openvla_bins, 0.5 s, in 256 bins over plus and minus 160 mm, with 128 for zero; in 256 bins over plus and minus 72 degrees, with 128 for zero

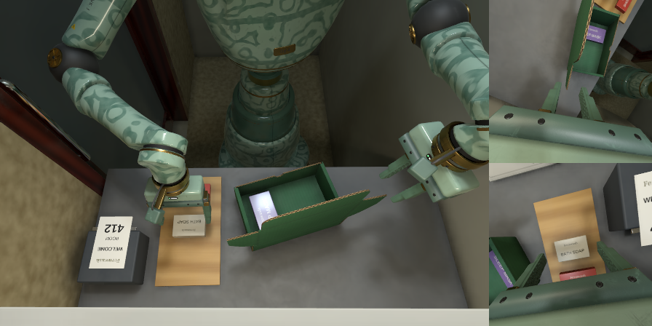R -136 125 680, 3 69 72, -100 4 1, 97. L 267 40 536, -25 45 86, -27 -88 38, 35. Base. Camera 1597, -2 -44 -90

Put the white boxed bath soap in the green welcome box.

129 140 158 128 128 129 201 128 128 128 128 128 128 82 128 128 128
